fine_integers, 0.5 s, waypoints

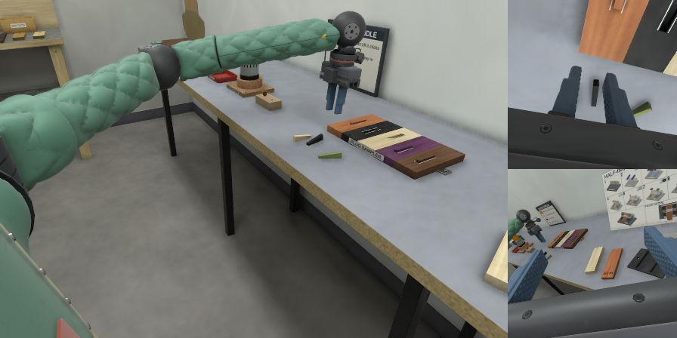R 535 -501 1115, 82 57 -7, 53 -80 -28, 110. L 894 371 902, -8 1 -100, -6 -100 0, 26. Base. Camera 203 -282 1245, 46 73 -51, 84 -54 -1
53524,-50133,111544,-19228,-3044,-16386,11000,89419,37050,90173,-31323,864,1240,2600,0,0,0

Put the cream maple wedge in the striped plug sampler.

53618,-50086,111494,-19257,-3031,-16351,11000,80189,38927,87472,-31428,134,1367,2600,5,-6,-6
